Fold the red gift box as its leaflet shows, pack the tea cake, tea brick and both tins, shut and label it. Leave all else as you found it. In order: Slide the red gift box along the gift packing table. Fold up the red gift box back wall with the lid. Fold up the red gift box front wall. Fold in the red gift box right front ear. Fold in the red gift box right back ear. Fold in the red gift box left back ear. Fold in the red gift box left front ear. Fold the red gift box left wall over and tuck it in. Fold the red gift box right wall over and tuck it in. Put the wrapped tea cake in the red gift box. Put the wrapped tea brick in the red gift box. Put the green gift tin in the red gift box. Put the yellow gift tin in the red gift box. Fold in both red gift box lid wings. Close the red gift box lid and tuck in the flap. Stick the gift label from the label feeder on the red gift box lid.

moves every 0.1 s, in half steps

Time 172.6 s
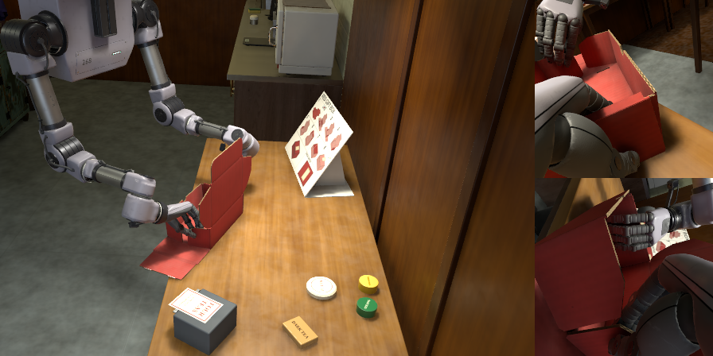C529 R452732576562579497533478592000t514537624i520547625m505552624r488556622l472549609e353681598 L462740639470595502536509593006t517457623i522437625m505434624r488436621l467427609e417679689

L497502501503496507500t500490497i500504499m500499501
L495498497504494509500t500491497i500503499
L493498493504494512500t501492497m500498500r500500501
L489498491506494513500i500502500m500499500r500501500l499500500
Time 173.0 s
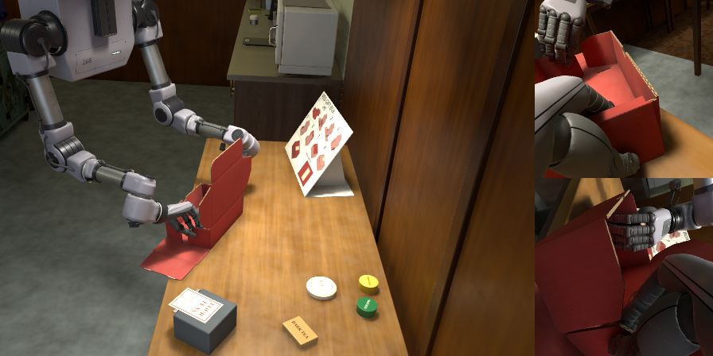C529 R452732576562579497533478592000t514537624i520547625m505552624r489555621l472549609e353681598 L461739638466594504534508594009t516459624i522438624m505432624r488436622l467427609e417679688

L489500488506494513500t502492497i500501500l499500500
L486504489504492512500l499500500
L488508492502492511500t503491497l499500500
L492514495502496511500t500492497l500501500
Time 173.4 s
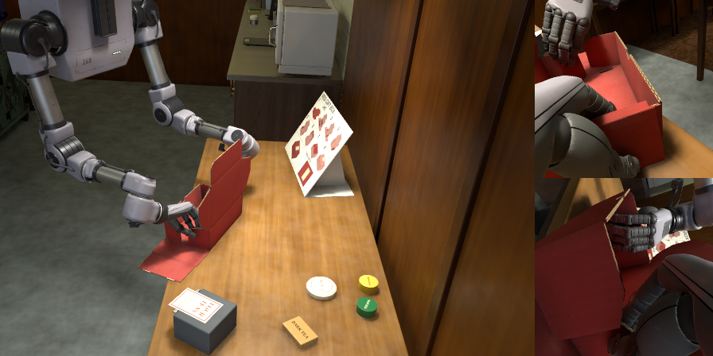C529 R453732576561579497533478592000t515537624i520548625m505551624r489554621l472549609e353681598 L460738636463593504531508595011t515461624i522438625m505432625r488437621l467427609e417679687

L492518497504498512500t501491497
L492520497
L492522497m500499500
hold
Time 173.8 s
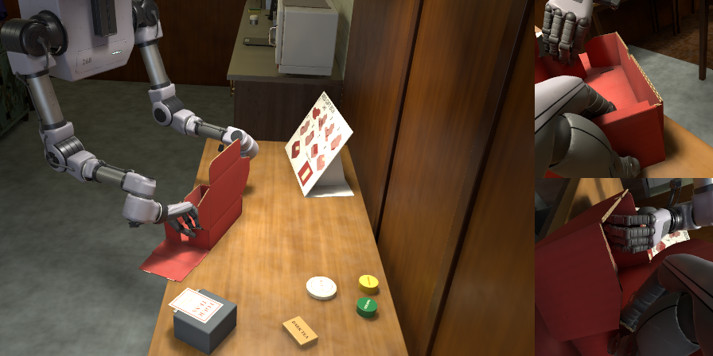C529 R453732576562579497533478592000t515537624i520548625m505551624r489553621l472549609e353681598 L460739636464593503531509595012t515462625i522439625m505431625r488437621l467428609e416679687

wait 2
L493520500508498517500t501493498l500501500
L494522501t500502499i500497500m500501500r500497500l500502500
L494526501510498518500t500510500i501494501m500501501r500495500l501502500
L495528504t500512500i501494501
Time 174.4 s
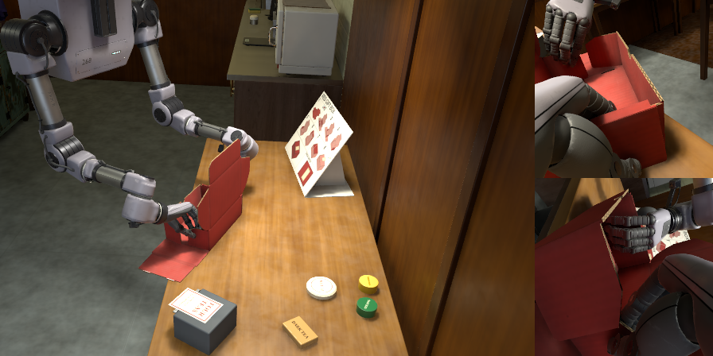C529 R452733576561579497533478592000t515537624i520548625m505551624r489553621l472549609e353681598 L460739636464593502530509595017t515465624i522436625m505431625r488434621l467429609e416679687

L494528506t500511500r500497500l500502500
L494530506t500505500
Li500499500
L491528506
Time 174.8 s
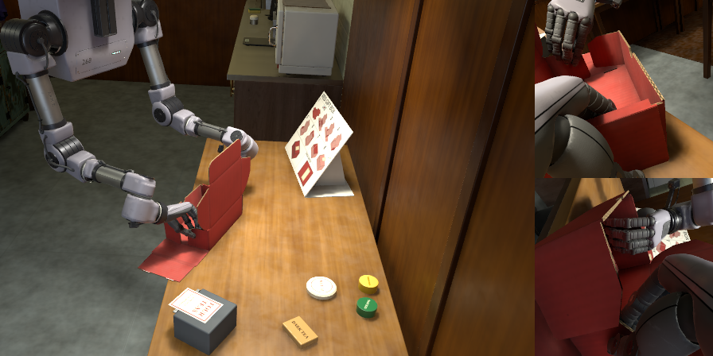C529 R452732576561579497533478592000t515537624i520548625m505551624r489553621l472549609e353681598 L461740635466594501530510595028t515475624i522432625m505432626r487431621l467431609e416679687

L490520508511500519500
L490510508511498516500
L491502506509498515500
L492494505507500512500
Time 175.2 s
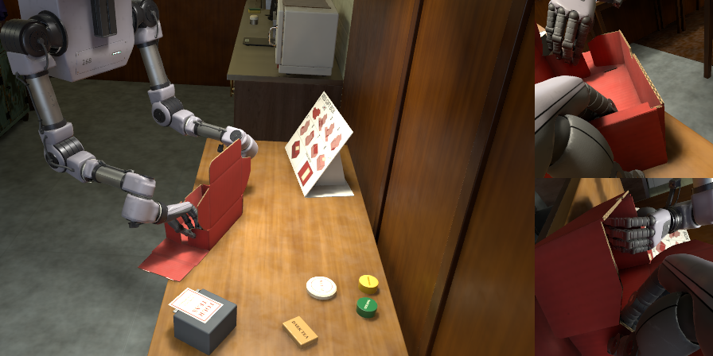C529 R452732576562579497533478592000t515537624i520548625m505551624r489554621l472549609e353681598 L461739635465594502529509595028t515475624i522432625m505432626r487431621l467431609e416679688

L494490506505500508500
L495490504502500504500
L499494502502500501500
hold
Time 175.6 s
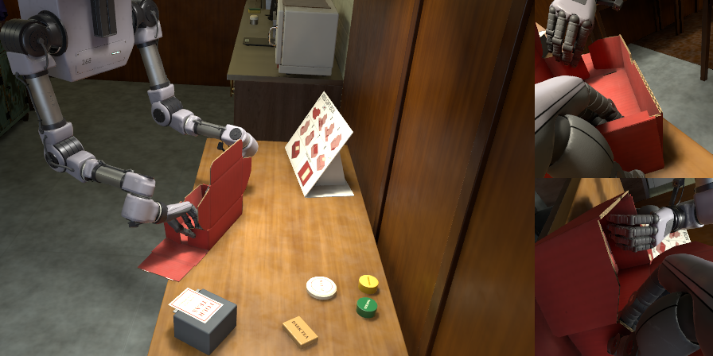C529 R452732576561579497533478592000t515537624i520548625m505551624r489554621l472549609e353681598 L460737636463593504529508595028t515475624i522432625m505432626r487431621l467431609e416679688

hold
L500500500
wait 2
Ri498478488m500496498r500497499
L501500498
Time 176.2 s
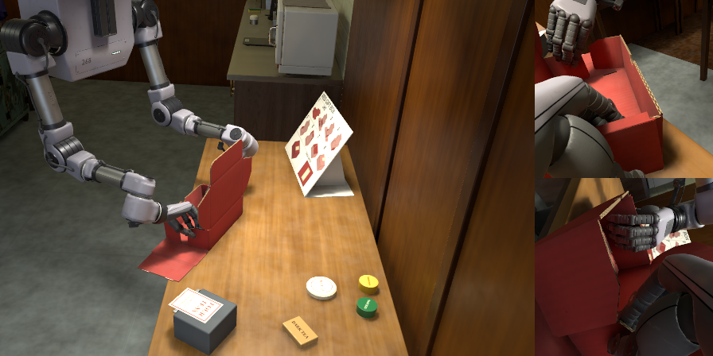C529 R452732576561579497533478592000t515537624i520548625m505551624r489554621l472549609e353681598 L460737636463593504529508595028t515475624i522432625m505432626r487431621l467431609e416679688

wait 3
Rt503514495i499489495m500498499r500498499
Rt500501500i500499500m500499500r500499500
Rt500499500i500501500m500501500r500501500l500501500
Rr500501500
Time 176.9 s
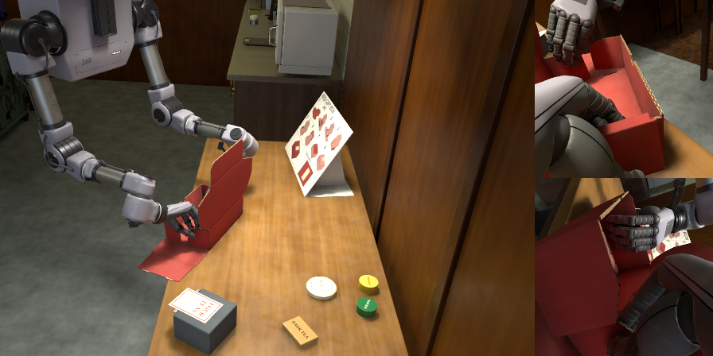C529 R452732576561579497533478592001t515535625i521549625m505552625r489554621l472549609e353681598 L460737636463593504529508595028t515475624i522432625m505432626r487431621l467431609e416679688

Rt500500499i500501500m500501500r500502500l500502500
Ri500504501m500502500l500502500
Rt501497499i501506499m500506500r500505500l499505500
Rt501494500i502518499m500509501r499508500l498510500
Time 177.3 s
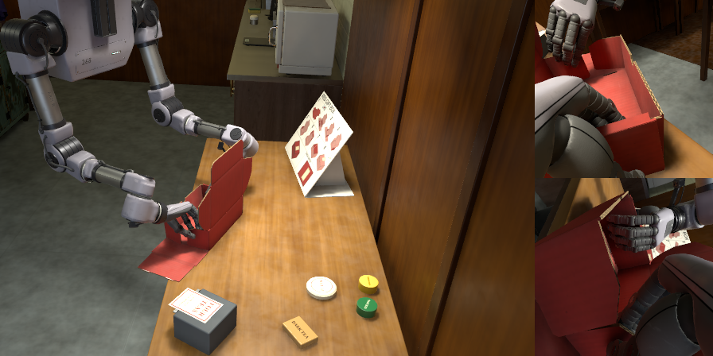C529 R452732576562579497533478592004t514533624i521550625m505554624r488557621l471551609e353681598 L460737636463593504529508595028t515475624i522432625m505432626r487431621l467431609e416679688

Rt501490500i502515498m500512501r499510500l497513500
Rt500490501i502518501m500512501r499511500l497515500
Rt500490500i501513501m500512500r499511500l498511501
Rt500490500i501512501m500512500r499512500l497514500
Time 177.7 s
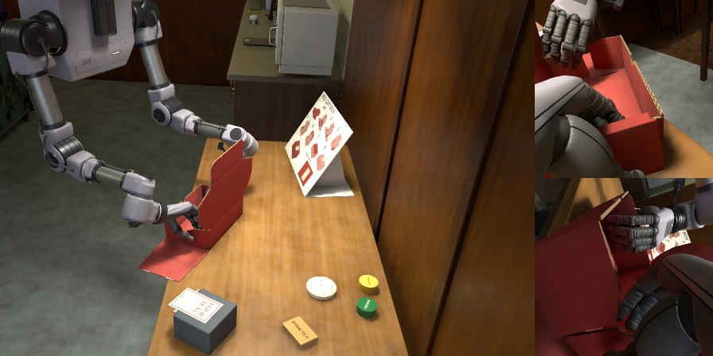C529 R452732576562579497533478592033t515521624i523570625m505569625r487570621l468568609e353681598 L460737636463593504529508595028t515475624i522432625m505432626r487431621l467431609e416679688

Rt500489500i501511501m500511500r499512500l497512500
Rt500489500i501511501m500511500r499511500l497513500
Rt500488500i501511500m500511500r499511500l498512500
Rt500491500i501509500m500509500r499508500l499506500
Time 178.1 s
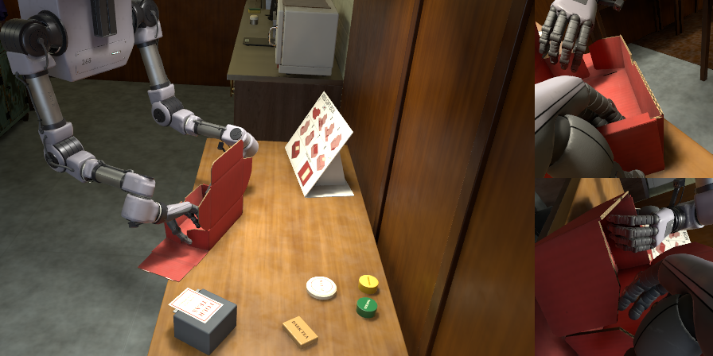C529 R452732576562579497533478592061t515508624i524584626m505584625r486585622l464585610e353681598 L460737636463593504529508595028t515475624i522432625m505432626r487431621l467431609e416679688

Rt500495500m500506500
Rt500499500i500502500l500502499
Rt500501500
hold
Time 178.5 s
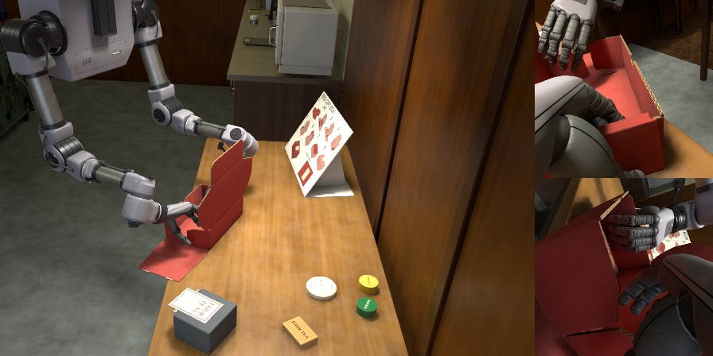C529 R452732576562579497533478592071t515504624i524589626m505589625r485589621l463588609e353681598 L460737636463593504529508595028t515475624i522432625m505432626r487431621l467431609e416679688

hold
hold
R494490498
R483472496
R473456497
